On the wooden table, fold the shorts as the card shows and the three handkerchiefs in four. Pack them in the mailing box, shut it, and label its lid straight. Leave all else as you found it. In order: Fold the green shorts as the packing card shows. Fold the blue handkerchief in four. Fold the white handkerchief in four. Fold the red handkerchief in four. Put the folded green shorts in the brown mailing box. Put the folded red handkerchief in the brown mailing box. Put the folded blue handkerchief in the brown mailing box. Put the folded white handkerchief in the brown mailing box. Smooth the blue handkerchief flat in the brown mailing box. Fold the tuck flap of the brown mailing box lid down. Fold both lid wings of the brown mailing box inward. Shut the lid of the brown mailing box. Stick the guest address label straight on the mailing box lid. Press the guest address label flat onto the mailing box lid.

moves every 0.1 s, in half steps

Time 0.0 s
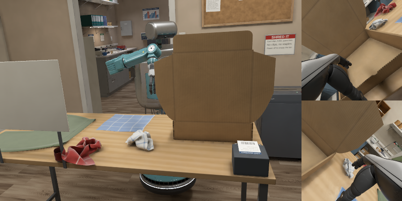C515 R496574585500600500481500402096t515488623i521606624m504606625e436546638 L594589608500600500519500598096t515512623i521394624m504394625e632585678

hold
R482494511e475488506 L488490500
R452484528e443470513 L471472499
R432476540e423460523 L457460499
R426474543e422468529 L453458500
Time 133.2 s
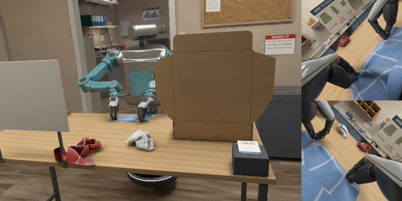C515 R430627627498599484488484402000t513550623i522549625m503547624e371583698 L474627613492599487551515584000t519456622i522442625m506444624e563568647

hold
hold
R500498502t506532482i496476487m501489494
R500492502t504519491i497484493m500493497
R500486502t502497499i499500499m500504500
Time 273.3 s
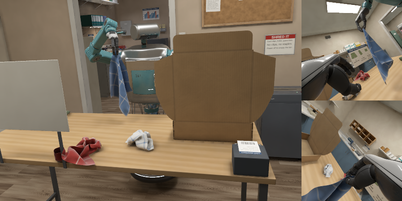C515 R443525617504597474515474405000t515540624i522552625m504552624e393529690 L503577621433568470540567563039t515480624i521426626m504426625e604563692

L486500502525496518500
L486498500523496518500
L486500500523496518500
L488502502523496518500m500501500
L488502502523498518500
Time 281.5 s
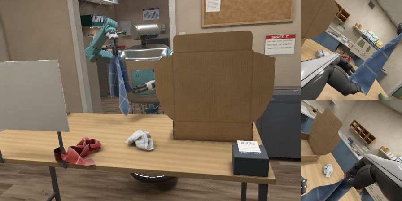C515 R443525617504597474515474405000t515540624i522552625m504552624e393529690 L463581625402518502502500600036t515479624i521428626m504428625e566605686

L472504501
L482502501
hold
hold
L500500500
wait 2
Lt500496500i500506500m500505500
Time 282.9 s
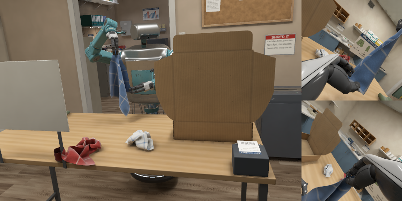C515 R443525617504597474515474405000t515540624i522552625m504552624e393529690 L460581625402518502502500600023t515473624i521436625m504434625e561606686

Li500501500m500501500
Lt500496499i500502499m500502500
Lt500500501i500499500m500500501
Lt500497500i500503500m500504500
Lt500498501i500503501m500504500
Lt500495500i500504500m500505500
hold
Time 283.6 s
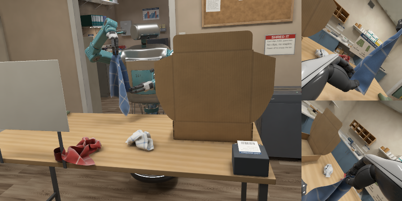C515 R443525617504597474515474405000t515540624i522552625m504552624e393529690 L460581625402518502502500600014t516468624i521440625m504439625e561606686

Lt500497499i500503499
Lt500499500i500501500
Lt500496500i500504500m500505500
hold
Lt499496500i500505500m500506500
Lt499496500i500505500m500506499
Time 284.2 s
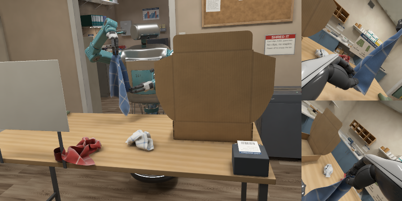C515 R443525617504597474515474405000t515540624i522552625m504552624e393529690 L460581625402518502502500600004t516463624i521444625m504445626e561606686

Lt500496500i500505500m500506500
Lt500496500i500505500m500505500
Lt500495500i500505499m500505500
Lt500494500i500506499
Lt500492499
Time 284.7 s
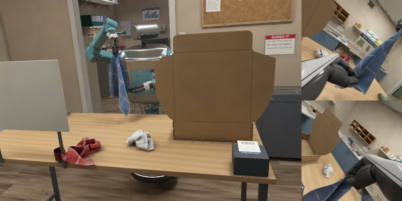C515 R443525617504597474515474405000t515540624i522552625m504552624e393529690 L460581625402518502502500600000t515461626i521449626m504451626e561606686

Lt501494498
Lt501489496i499507497m500505497
Lt501485494i498509496m500507496
hold
Lm501505498
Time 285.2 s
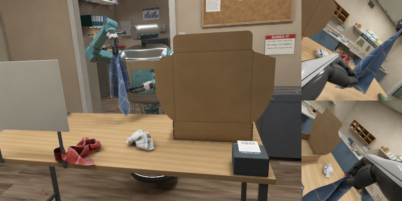C515 R443525617504597474515474405000t515540624i522552625m504552624e393529690 L460581625402518502502500600000t514461625i521452625m503452626e561606686

Lt502484495
hold
hold
hold
hold
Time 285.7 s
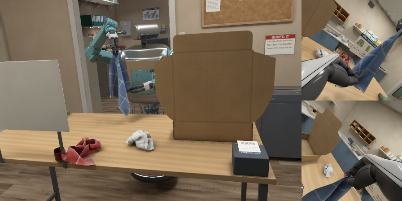C515 R443525617504597474515474405000t515540624i522552625m504552624e393529690 L460581625402518502502500600000t514462625i520452625m504453626e561606686

R494502501502502500500 L506496497498502490500
R488506502504504499500 L513490492497504480500
R484508503506504501500 L517488491496506476500e528456461
R484508503506504501500 L515488491496506476500e526454463
R484508503504504501500 L514486490494506477500e523456466
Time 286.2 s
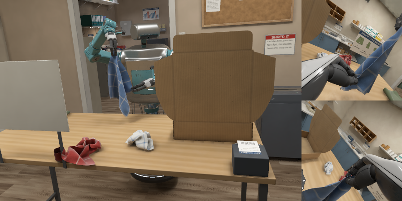C515 R440526618503597478512477403000t515540624i522552625m504552624e393529691 L463580624406533504506502600000t514461625i520452625m504453626e566598679

R485510505504504499500 L516484489494506477500
R483512505504504499500 L516486489496506476500
R483510505504504499500 L515484491496506476500
R485512505504504501500 L515482491494506477500
R485514505504504501500 L515482491494506477500
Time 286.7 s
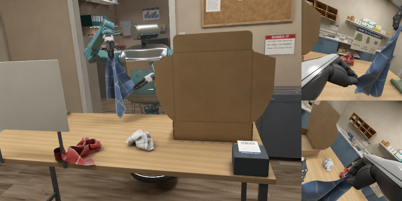C515 R436529619503598480509480402000t515540624i522552625m504552624e390531691 L467577622414550507511505599000t514461625i520452625m504453626e569588671

R484514503506504501500 L516482489494506477500
R483514505506504499500 L514482490494506477500
R485516505504504499500 L514480490496504476500
R485518505504504499500 L514478490496504478500
R485518505504504501500 L513478490494506479500
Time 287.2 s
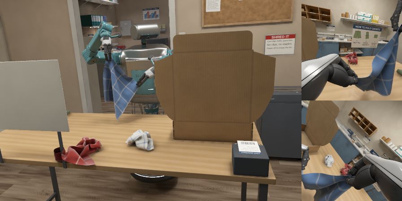C515 R431533621502599485505485401000t515540624i522552625m504552624e387533692 L472572619428569508517507598000t514461625i520453625m504453626e569578665

R485518505504504501500 L513478490494506477500
R487518506504504501500 L511476490496506476500
R489520506506504499500 L511476490496506476500
R488520504506504499500 L509478490494506477500
R488520504504504499500 L509476490494506477500
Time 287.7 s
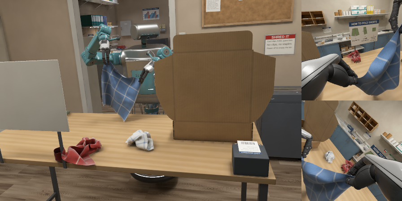C515 R428538622501599489501489401000t515540624i522552625m504552624e385536693 L476566616445583508524507597000t514461625i520453624m504453626e566568660

R488520504504504501500 L507476491494504477500
R490522504504504501500 L507476491494504477500
R492522503504504499500 L505476491494506477500
R492520503504506499500 L505478491496506476500
R492518503506504501500e493500505 L503478491496506476500
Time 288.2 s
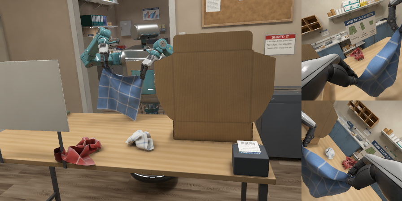C515 R425544623501600493497493400000t515540624i522552625m504552624e383539694 L478561613465593506530505595000t514461625i520453624m504453626e560558655

R494520503506504501500 L503478491494506477500
R496518503504504499500 L503478491494504477500
R496518503504504499500 L501480494494504477500
R496518503504504501500 L499480494494506477500
R496518503504504501500 L501482494494506477500
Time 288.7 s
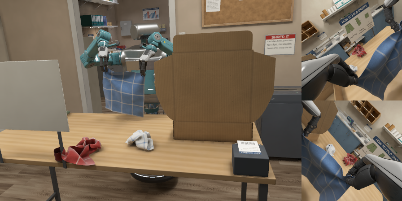C515 R424549624500600497494497400000t515540624i522552625m504552624e382540694 L479555611486599503536503593000t514461625i520453624m504453626e553549653

R498518500504504499500 L501482494494506477500
R498516500504504499500 L499484494494504479500
L497490496498502486500
hold
hold
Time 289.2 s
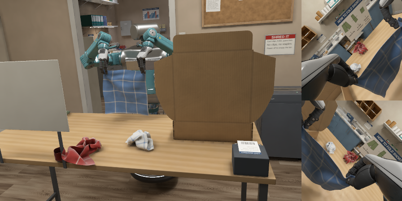C515 R424552624500600500491500400000t515540624i522552625m504552624e382541694 L480552610500600500539500592000t514461625i520453624m504453626e548543652

hold
hold
hold
hold
hold
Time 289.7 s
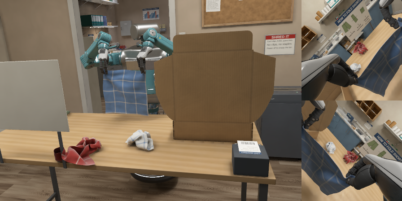C515 R424552624500600500491500400000t515540624i522552625m504552624e382541694 L480552610500600500539500592000t514461625i520453624m504453626e548543652

hold
hold
hold
hold
R500502500 L500498500
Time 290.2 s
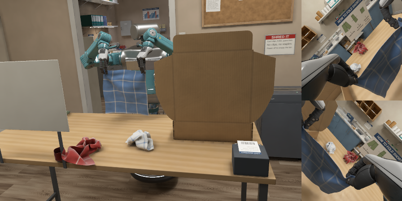C515 R424552624500600500491500400000t515540624i522552625m504552624e382541694 L480552610500600500539500592000t514461625i520453624m504453626e548543652

hold
R500500500
hold
hold
hold
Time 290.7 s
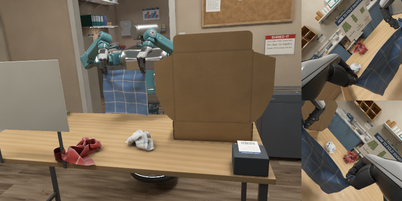C515 R424552624500600500491500400000t515540624i522552625m504552624e382541694 L480552610500600500539500592000t514461625i520453624m504453626e548543652

hold
hold
hold
hold
hold
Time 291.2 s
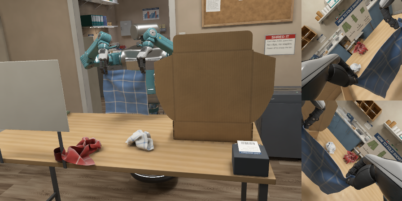C515 R424552624500600500491500400000t515540624i522552625m504552624e382541694 L480552610500600500539500592000t514461625i520453624m504453626e548543652

hold
hold
hold
hold
hold
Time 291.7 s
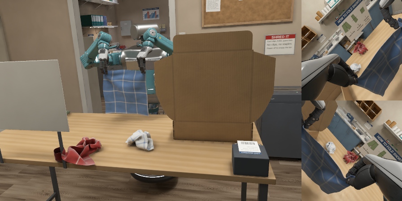C515 R424552624500600500491500400000t515540624i522552625m504552624e382541694 L480552610500600500539500592000t514461625i520453624m504453626e548543652

hold
hold
hold
hold
hold
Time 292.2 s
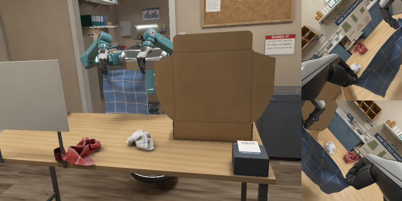C515 R424552624500600500491500400000t515540624i522552625m504552624e382541694 L480552610500600500539500592000t514461625i520453624m504453626e548543652

hold
hold
hold
hold
hold
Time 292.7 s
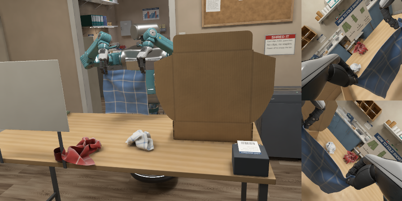C515 R424552624500600500491500400000t515540624i522552625m504552624e382541694 L480552610500600500539500592000t514461625i520453624m504453626e548543652

hold
hold
R502504512504500499500 L502504512502500500500
R504506524506500499500 L504506524506500499500
R507506527506500499500 L507508527506500499500
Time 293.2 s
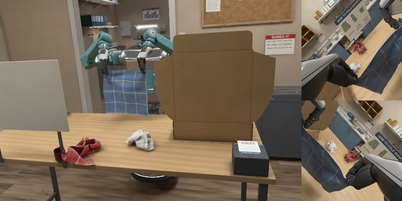C515 R424553627500600502491502400000t515540624i522552625m504552624e382542694 L480553612500600502539498592000t514461625i520453624m504453626e549543652

R507506527506500499500 L507506529506502499500
R505506528508500497500 L507506529508502497500e512496502
R505506528508500497500e487494508 L507506527508500497500e515486504
R505506528508500499500e486484512 L505506528508500499500e512484502
R507506529508500499500e487488510 L505506528508500499500e513488504
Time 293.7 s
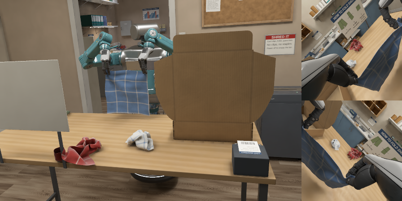C515 R426554634502600508492508401000t515540624i522552625m504552624e379541696 L482554620502600508539492592000t514461625i520453624m504453626e552542653

R507508527508500499500e487490510 L507506527506500497500e515488504
R507508527506500499500e486486512 L505508528506500497500e515484504
R505506528506500497500e487488510 L505506530508500499500e513488504
R505506528508500497500e488488512 L507506529508500499500e513488504
R507506527508500499500e490484512 L507506527508500499500e517484505
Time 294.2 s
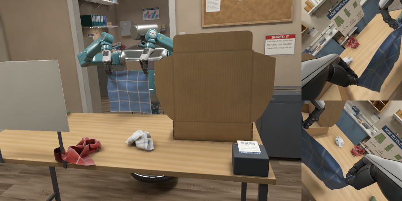C515 R427556642504599514492514401000t515540624i522552625m504552624e375538699 L483556628504599514539486591000t514461625i520453624m504453626e556539654

R506508525506500499500e493490507 L504508526506500499500
R502512514504500499500e493504505 L502512514504500499500
R498518500e498508500 L500516500
R499518492 L499520492
R498518490 L498520490
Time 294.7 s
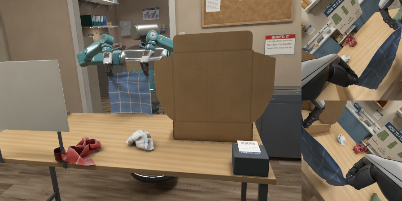C515 R428559645504598517491517402000t515540624i522552625m504552624e374538700 L484559631504599516539483591000t514461625i520453625m504453626e558539654

R499520492 L499520492
R499520492 L499520492
R496516487 L496518488
R495514483 L495514483
R495514481 L494512479
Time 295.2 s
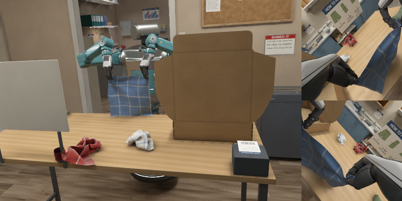C515 R427564642504598517491517402000t515540624i522552625m504552624e374541700 L483565628504599517539483591000t514461625i520453625m504453626e557541654

R497514480 L496512478
R497512480 L497512480
R495512481 L495514481
R495512481 L495514481
R494514479 L495514481
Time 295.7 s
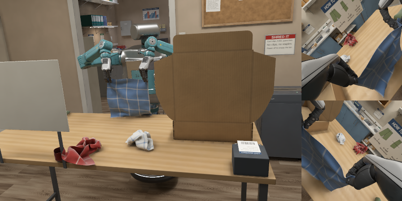C515 R426568636504598517492517402000t515540624i522552625m504552624e376542699 L482568622504599517539483590000t514461625i520453625m504453626e556543654

R494518477 L494516479
R494520477 L494520477
R494522477 L494522475
R494522477 L494522475
R494522475 L494522477
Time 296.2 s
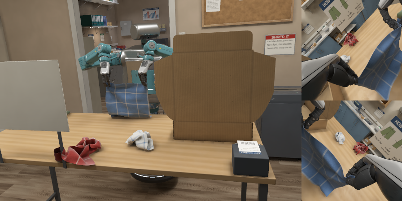C515 R425572631504598517492517402000t515540624i522552625m504552624e378545697 L481572617504599517539483590000t514461625i520452625m504453626e553546653

R494522475 L494522475
R494522477 L494522475
R494520477 L494520479
R495512485 L496512487
hold
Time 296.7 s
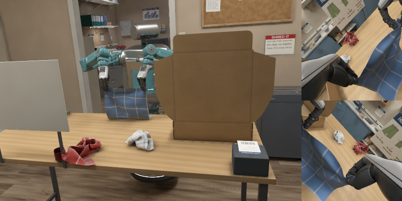C515 R423578624504598517491517402000t515540624i522552625m504552624e380547695 L479578610504598517539483590000t514461625i520452625m504453626e551548652

L500500500
hold
hold
hold
R498510490 L498508490
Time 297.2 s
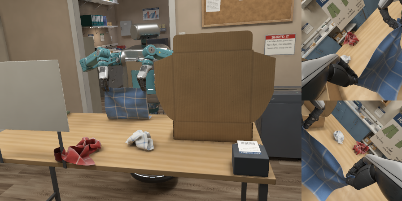C515 R423578624504598517491517402000t515540624i522552625m504552624e380547695 L479578610504599516539483590000t514461625i520452625m504453626e551548652

R495518481 L494518479
R494524475 L492524475
R494522475 L492524475
R494522475 L494522477
R492522475 L496522476
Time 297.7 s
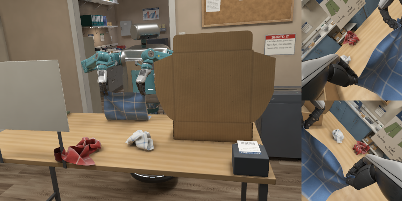C515 R422583619504598517492517402000t515540624i522552625m504552624e383549693 L478583605504599517539483590000t514461625i520452625m504453626e547550652

R494522477 L494522475i500507497
R494522477 L494522475
R494522475 L494522477
R494522475 L494522477
R494520475 L494522475
